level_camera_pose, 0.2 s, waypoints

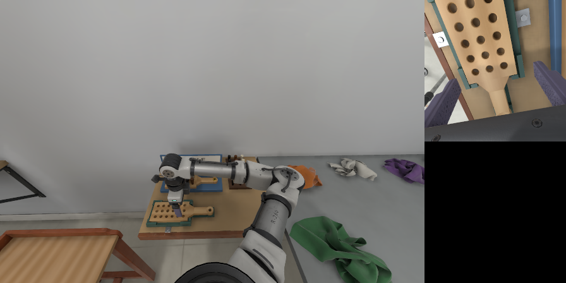R -132 571 328, 1 100 1, -1 -1 100, 96. Base. Camera 653, 0 60 80, 100 0 0
R467643332501600501499499600096 B500500500

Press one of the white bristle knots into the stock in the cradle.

R478642337501600500510499599056
